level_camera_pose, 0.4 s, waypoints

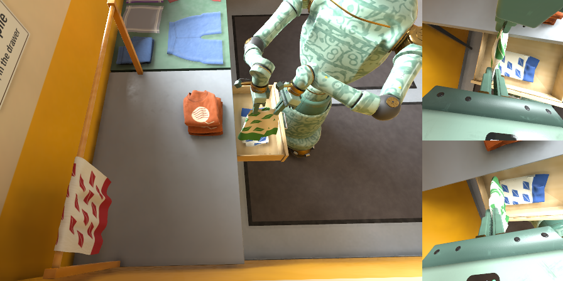R 185 909 556, 1 97 -24, -2 24 97, 3. L 281 918 558, -40 89 -24, -3 25 97, 7. Base. Camera 1896, -1 91 41, 100 1 0
R546727389501597476498524597003 L570730389460589476497525597007 B500500500

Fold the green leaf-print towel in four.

R546716384493598479497520598000 L569723384449584480497521598007
